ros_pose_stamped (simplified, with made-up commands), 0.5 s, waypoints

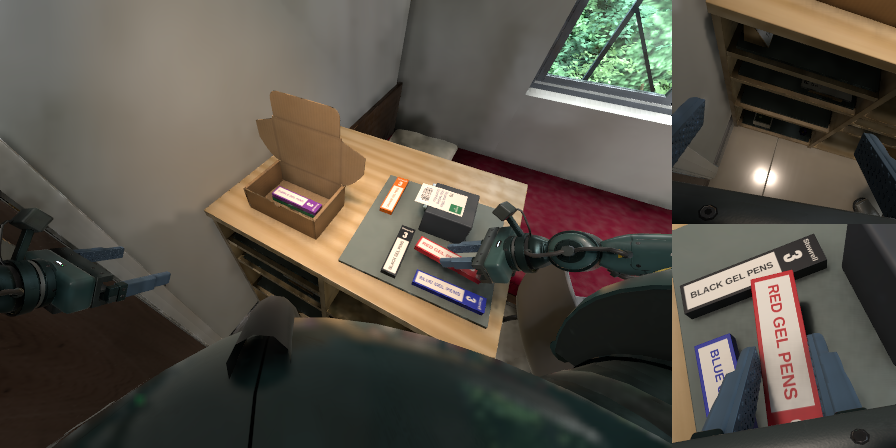R 357 -327 62, 53 47 -71, 66 -75 0, 35. L 409 278 144, 56 -43 -71, -61 -79 0, 110. Base. Head -12 50. Camera 105 -16 541, 63 -13 -77, -21 -98 0
right_pose: {position: {x: 0.3567, y: -0.3268, z: 0.0617}, orientation: {x: -0.865, y: -0.323, z: -0.358, w: 0.135}}
right_gripper: {position: 0.0349}
left_pose: {position: {x: 0.4089, y: 0.2784, z: 0.1436}, orientation: {x: 0.874, y: -0.299, z: 0.362, w: 0.124}}
left_gripper: {position: 0.1100}
base: {forward: 0.0000, left: 0.0000, turn_left: 0.000}
head: {pan: -0.208, tilt: 0.874}

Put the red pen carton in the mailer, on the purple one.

right_pose: {position: {x: 0.4516, y: -0.1786, z: 0.1073}, orientation: {x: -0.855, y: -0.352, z: -0.353, w: 0.145}}
right_gripper: {position: 0.0316}
left_pose: {position: {x: 0.4085, y: 0.2784, z: 0.1438}, orientation: {x: 0.874, y: -0.300, z: 0.362, w: 0.125}}
base: {forward: -0.0001, left: 0.0001, turn_left: 0.000}
